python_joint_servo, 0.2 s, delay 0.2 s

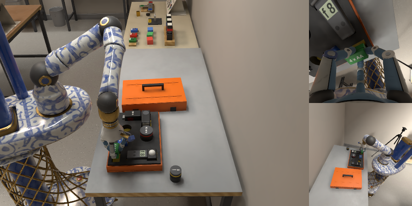R joints 5 59 -73 127 72 60 54, 226 -320 94, -1 0 -100, -100 -6 1, 28, tips 0 -22 145, 18 10 145, -21 12 146. Torso joints 575. Base. Camera 48 -1052 916, 35 70 -62, 89 -46 -2
arm.servo_j([0.091, 1.030, -1.277, 2.210, 1.249, 1.041, 0.948])
arm.gripper.move(0.028)
arm.move_thumb(0.000, -0.022, 0.145)
arm.move_index(0.018, 0.010, 0.145)
arm.move_middle(-0.021, 0.012, 0.146)
torso.move(0.575)
base.move(0.000, 0.000, 0.000)

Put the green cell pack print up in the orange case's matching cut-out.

arm.servo_j([0.148, 1.035, -1.235, 2.194, 1.270, 1.051, 0.909])
arm.gripper.move(0.014)
arm.move_thumb(0.000, -0.003, 0.136)
arm.move_index(-0.004, -0.002, 0.131)
arm.move_middle(0.005, -0.006, 0.129)
